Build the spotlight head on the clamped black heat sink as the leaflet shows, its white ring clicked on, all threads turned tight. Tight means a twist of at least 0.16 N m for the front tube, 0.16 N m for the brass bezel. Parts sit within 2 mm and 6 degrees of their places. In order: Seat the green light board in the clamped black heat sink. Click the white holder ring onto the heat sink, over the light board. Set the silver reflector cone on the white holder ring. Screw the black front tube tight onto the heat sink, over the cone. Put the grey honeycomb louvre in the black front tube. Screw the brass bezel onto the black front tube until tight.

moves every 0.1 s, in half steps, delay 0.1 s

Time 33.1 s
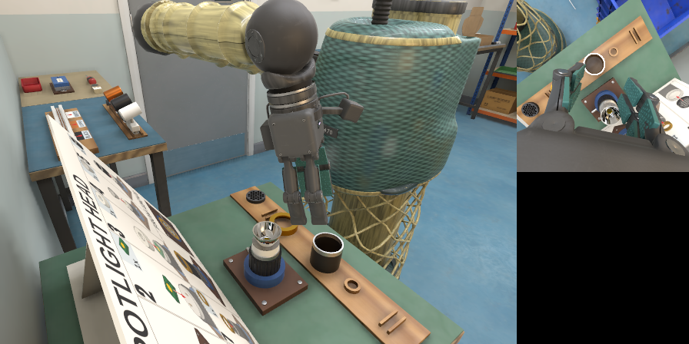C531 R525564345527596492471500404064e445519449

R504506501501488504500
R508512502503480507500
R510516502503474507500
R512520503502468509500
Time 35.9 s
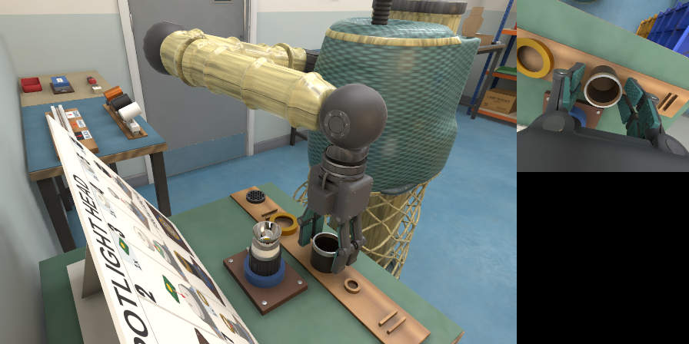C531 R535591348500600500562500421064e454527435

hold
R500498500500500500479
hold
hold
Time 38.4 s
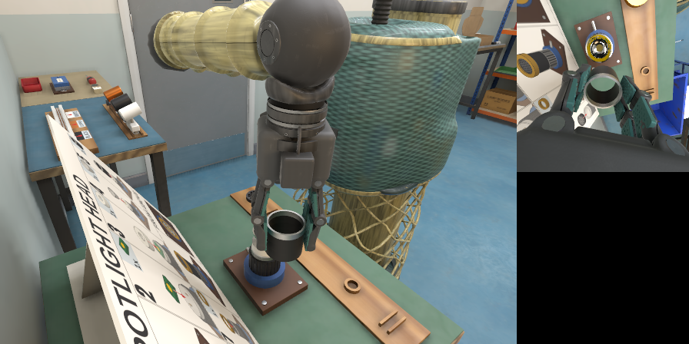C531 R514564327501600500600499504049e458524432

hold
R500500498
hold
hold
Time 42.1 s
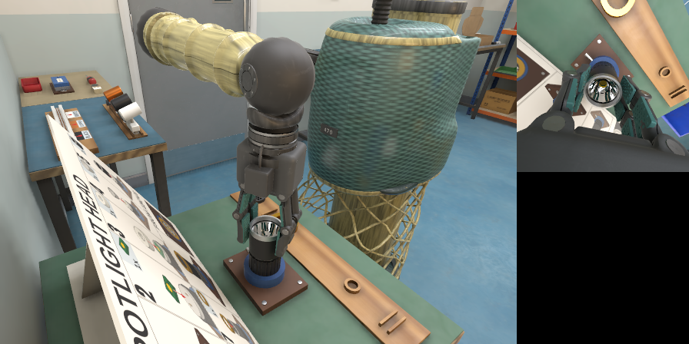C531 R508576340500600499587500451049e448521443

R502502500499606498500
R502502500497606497500
R502502500497606497500
R502502500497606497500
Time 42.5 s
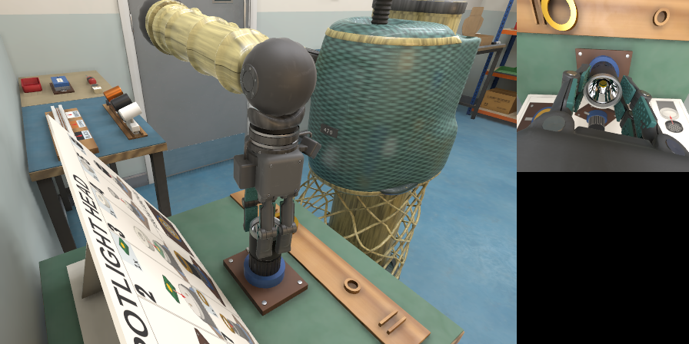C531 R508576340499600500526500403049e450515444

R502502500497606497500
R502502500496606499500
R502502500496606499500
R502502500496606501500
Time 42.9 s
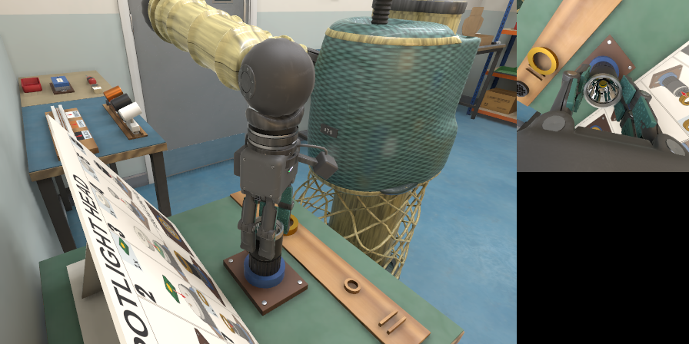C531 R508576340500600501449501414049e453508444

R502502500496606501500
R502502500496606501500
R502502500498604501500
R502502500498606501500
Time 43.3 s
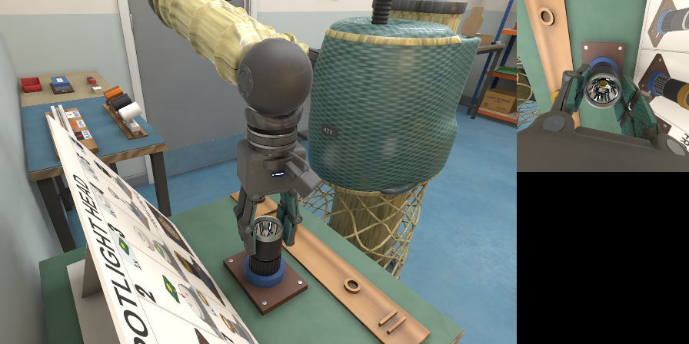C531 R508576340501600500403501476049e456500446

R502502500498606501500
R502502500500606502500
R502502500500608500500
R502502500500606500500
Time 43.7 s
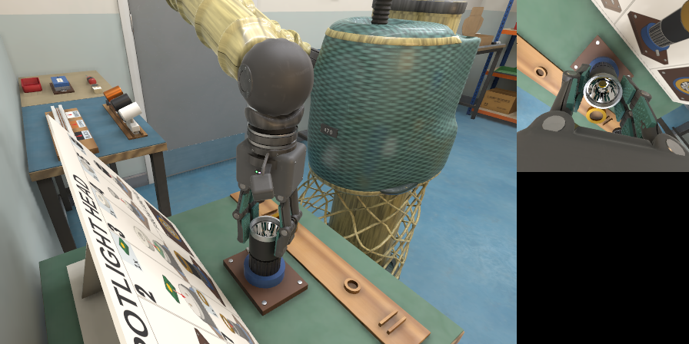C531 R508576340501600500416501554049e461491446

R502502500500604500500
R502502500498606500500
R502502500498608500500
R502504500498606500500
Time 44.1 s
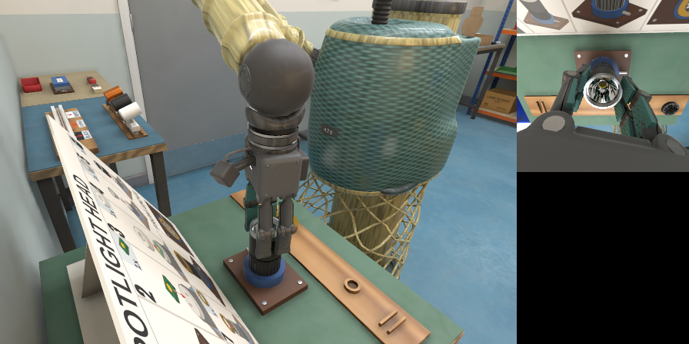C531 R509576340500600500480500598049e470482447

R502504500498604500500
R501504502498604500500
R501504502498602500500
R501504502498570501500
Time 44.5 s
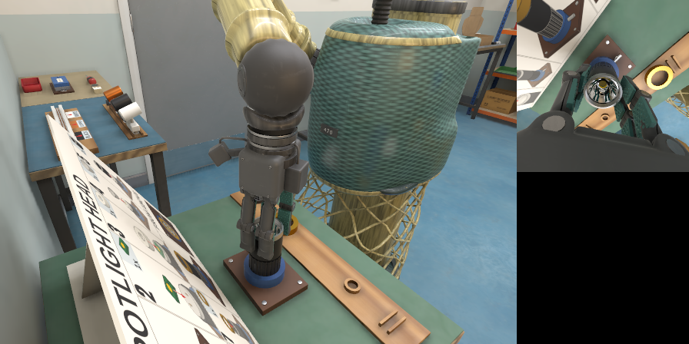C531 R508576340501600500556500583049e480472446

R501504502500528502500
hold
hold
R501504502500498502513
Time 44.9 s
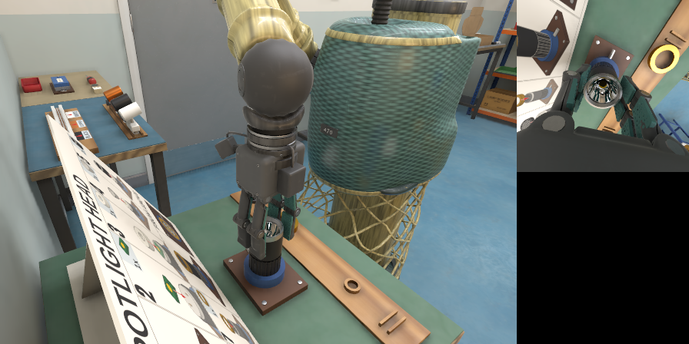C531 R508576339501600499573500569049e485469446

hold
hold
hold
R502498500500482500500
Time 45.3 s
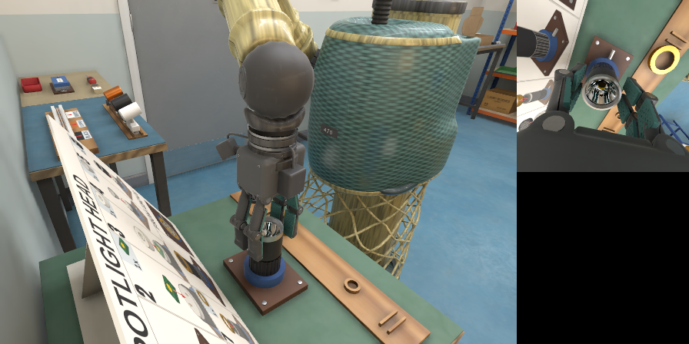C531 R509577340500600499572500569062e485469446

R502498500500440500500
R500500498500406500500
R498500500501394502500
R500500500501392502500
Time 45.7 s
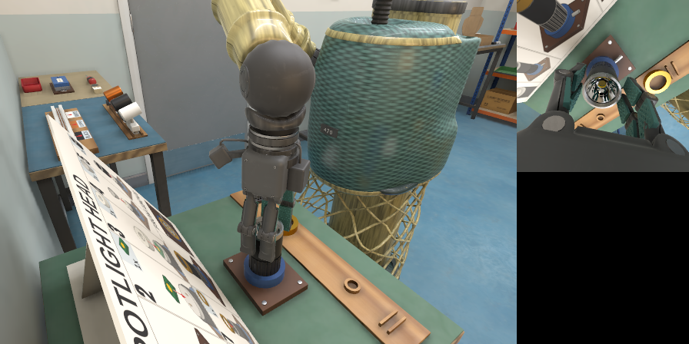C531 R509576340501600499531500595062e478473447

R500500500500390500500
R500500500500392500500
R498500500500392500500
R502500499502392500500
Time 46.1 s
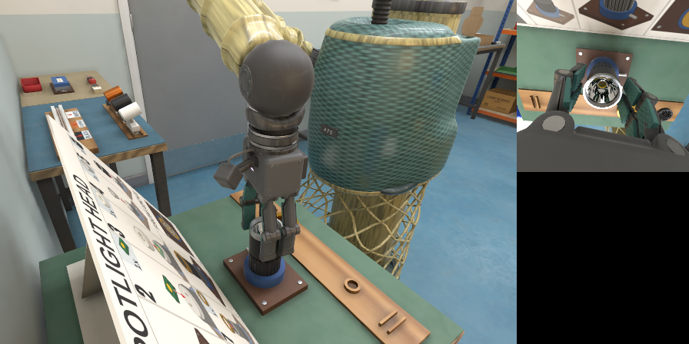C531 R509576340500600499451501587062e467484447

R500500498501392502500
R500500500500392502500
R502500500500390500500
R500500500502390500500
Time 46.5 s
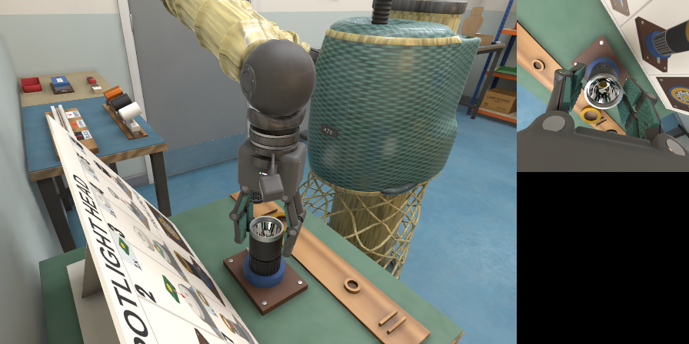C531 R509576340500600499403500523062e460494446

R498502500501392502500
R500500500501392502500
R502498500502394500500
R502500500500396500500
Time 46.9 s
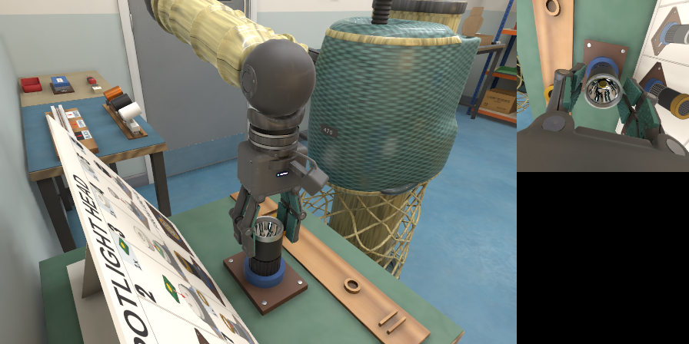C531 R509576340500600499417499445062e455503445

R500502500500396500500
R500500500501396502500
R500500498501398502500
R502500500501396502500
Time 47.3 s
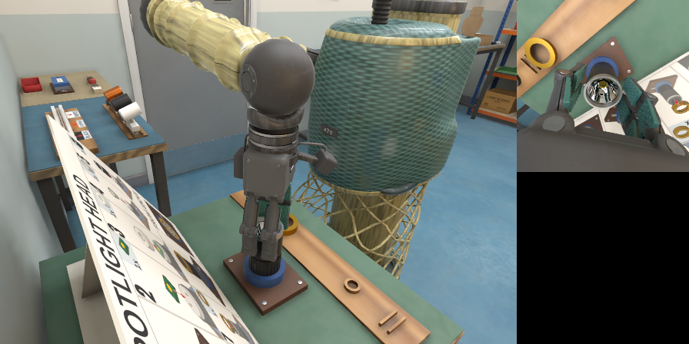C531 R509576340500600499480499402062e451511445

R500500500500396500500
R500500500500402500500
R500500500502436500500
hold
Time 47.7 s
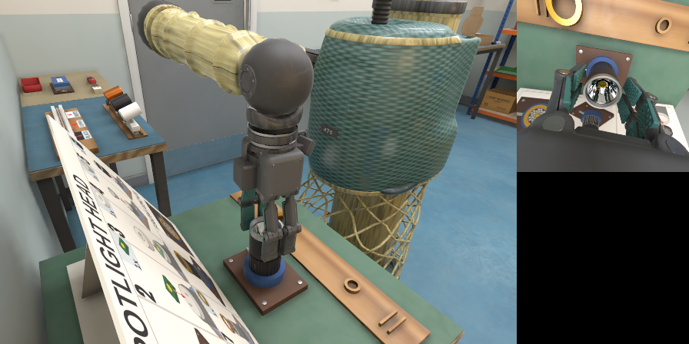C531 R509576340500600499551499414062e449517444

R502500500500496500500
R500500500500500500482
hold
hold
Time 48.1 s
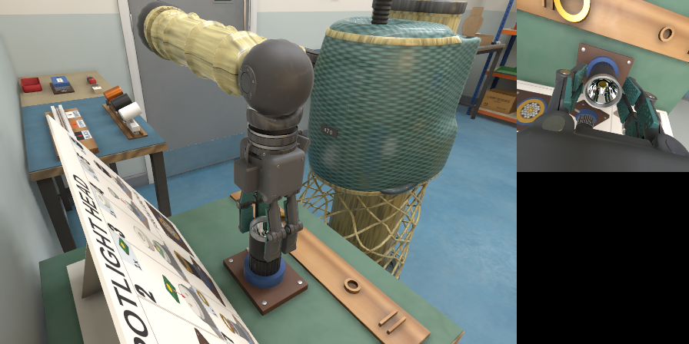C531 R509576340500600499555499417052e449518444

hold
R502500500498506500500
R502500500498540500500
R502500500500580500490
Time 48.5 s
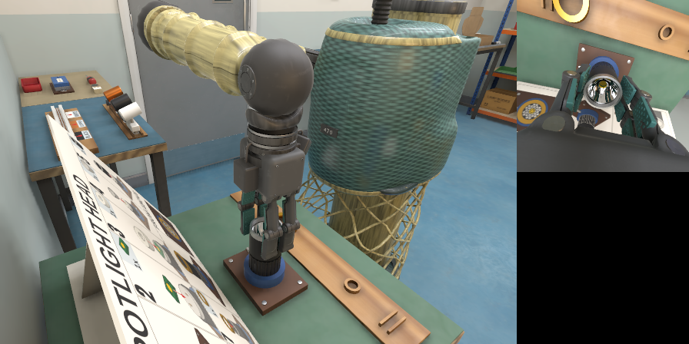C531 R508576340500600499550499414049e449518444

R502500500498598500500
R502500500498602500500
R502500500498604500500
R502500500498604500500
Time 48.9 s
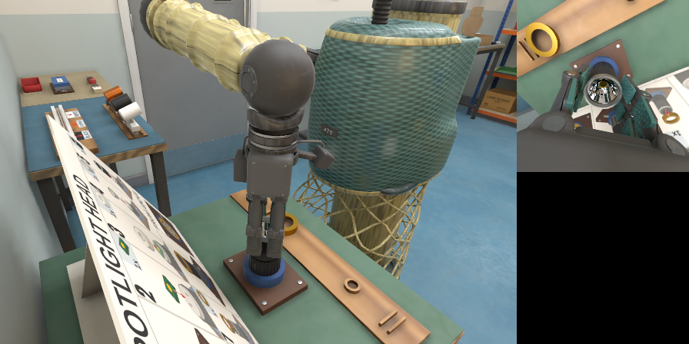C531 R508576340500600500480500402049e451512444

R502500500498604500500
R502500500498604500500
R502500500498604500500
R502500500496606499500
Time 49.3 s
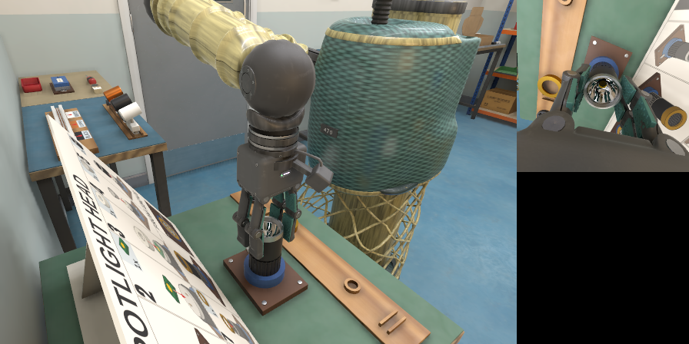C531 R508576340500600500416500445049e454504445

R502500500496610499500
R502500500498610500500
R502500500498608500500
R502500500499608498500
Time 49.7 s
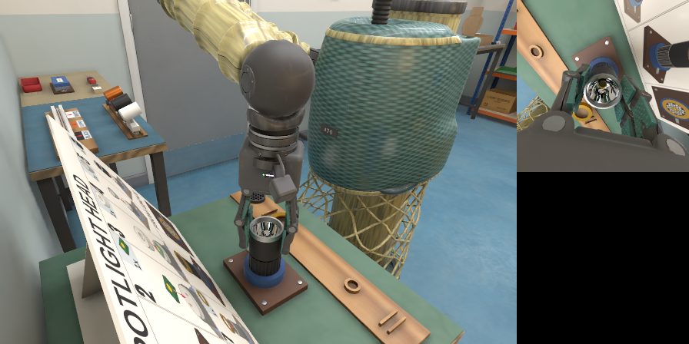C531 R508576340500600500403500524049e459495446

R502500500499608498500
R502500500499608498500
R502500500498610500500
R502500500498610500500
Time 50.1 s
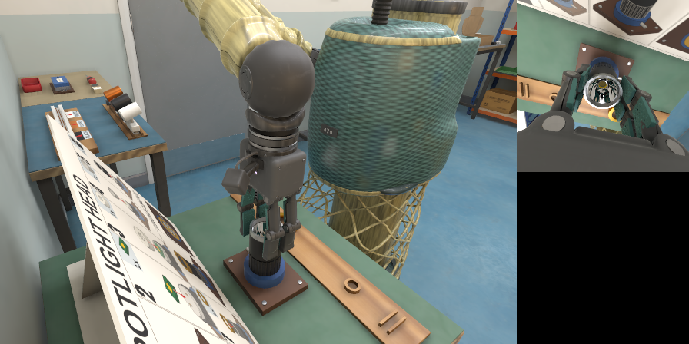C531 R508576340500600500451500587049e466486446

R502500500498610500500
R502500500496608499500
R501500502496610499500
R501500502498610501500
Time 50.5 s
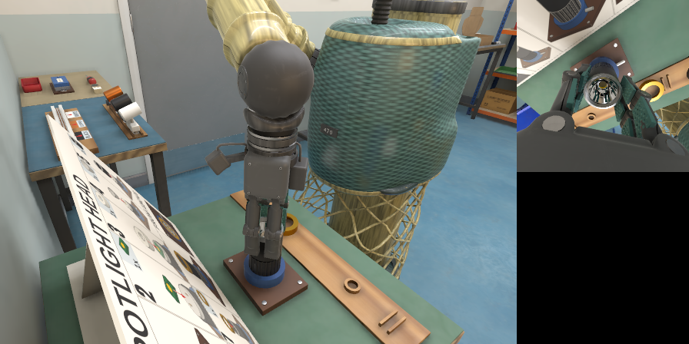C531 R508576340501600500531499595049e475477446

R501500502498584501500
R501500502498540501500
hold
hold
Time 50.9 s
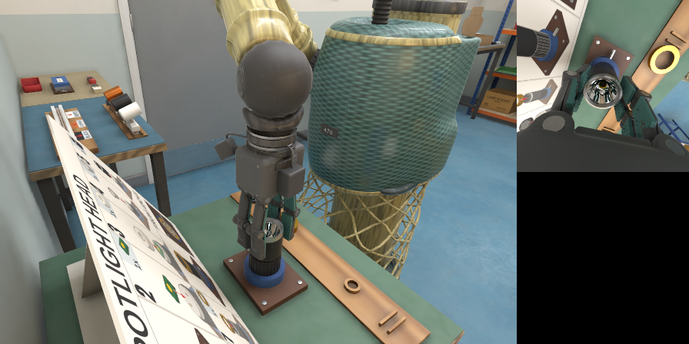C531 R508576340501600500573499569049e484470446

R502500500500498502513
hold
hold
hold
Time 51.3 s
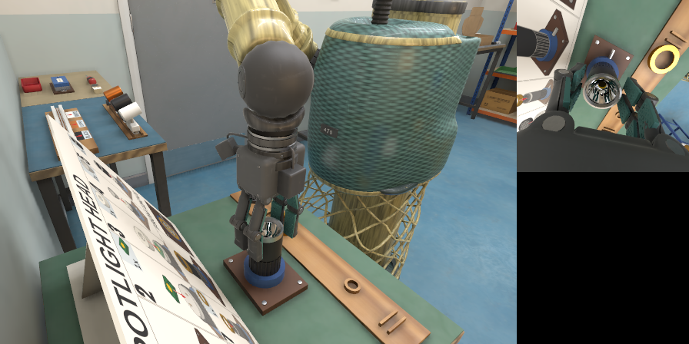C531 R509576340501600500573500569062e484470446

R500500500500492502500
R502500500500454502500
R502500500500414500500
R498500501500394500500
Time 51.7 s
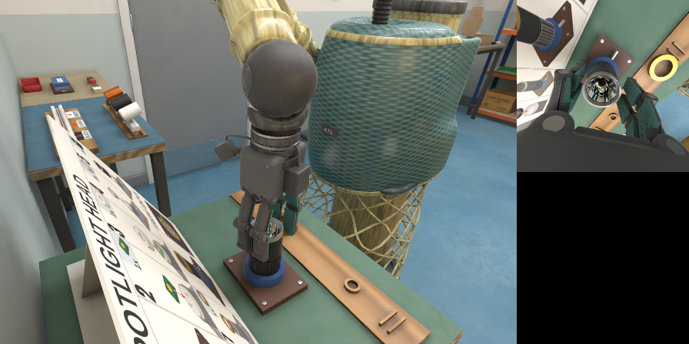C531 R509576340500600499554501584062e482471446

R498500500500390500500
R500500500502392500500
R500500500501390502500
R500500500500392502500
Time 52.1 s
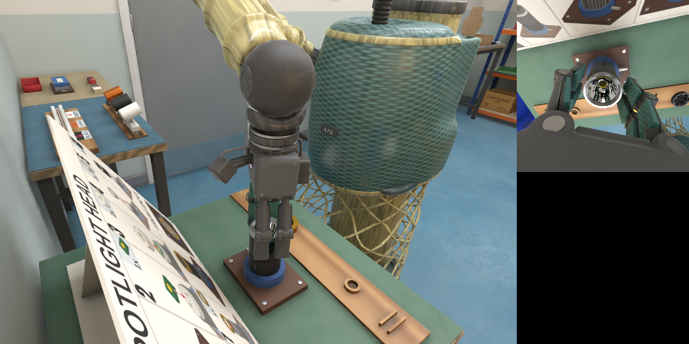C531 R509576340500600500476500597062e470481447

R502500500500392500500
R500500500502392500500
R499500498501390502500
R500500498501390502500
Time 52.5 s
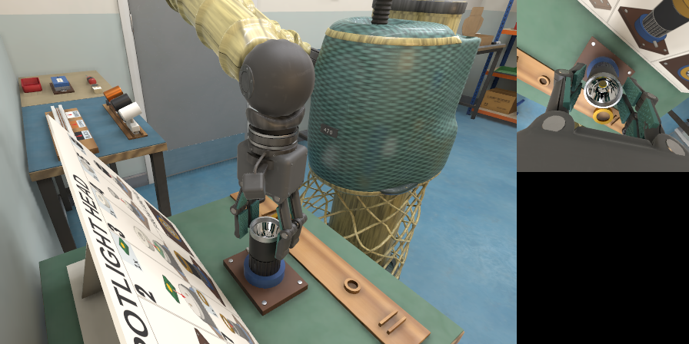C531 R509576340500600499418500557062e461491447

R502500500502390500500
R500500500502392500500
R500500500500396500500
R502500500500398500500
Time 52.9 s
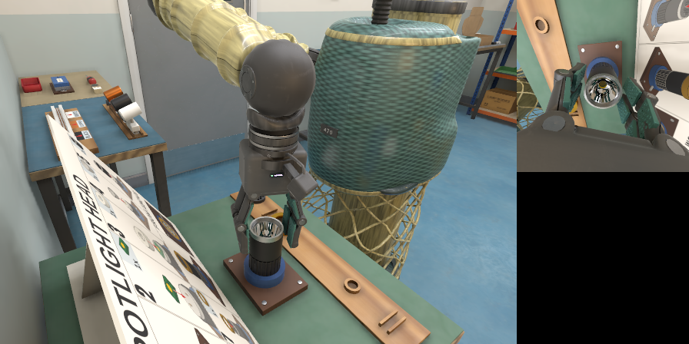C531 R509576340500600499405500469062e456501446

R502500500500396502500
R500502500501396502500
R500500500501396502500
R500500500502398500500
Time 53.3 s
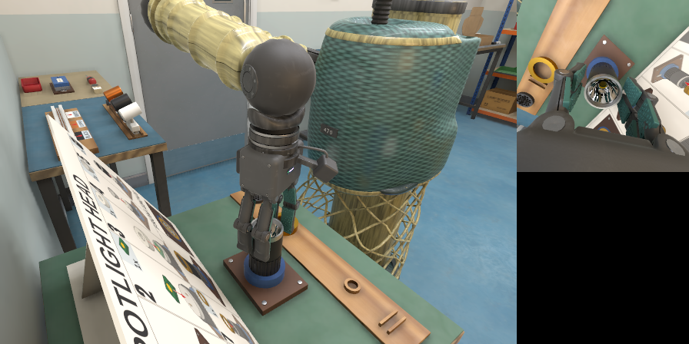C531 R509576340500600499454499411062e452509445

R500498500502396500500
R500500500500396502500
R500500500500396502500
R500500500502420500500
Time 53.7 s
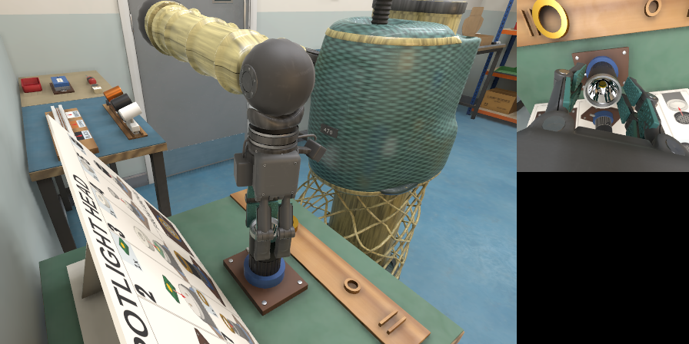C531 R509576340500600499530499405062e450515444

R500500500502460500500
R502500500
hold
R500500500500500500481
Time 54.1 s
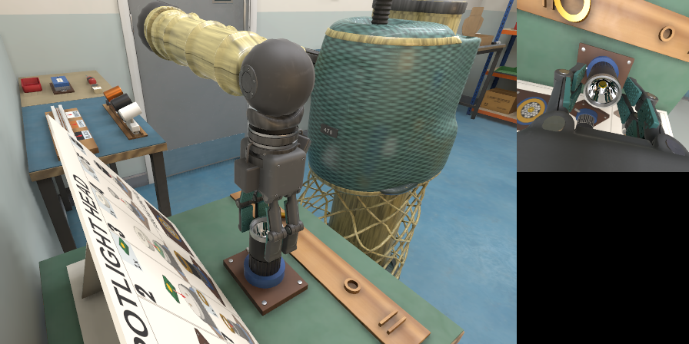C531 R509576340500600499555499417062e449518444

hold
hold
hold
R502500500498524500500
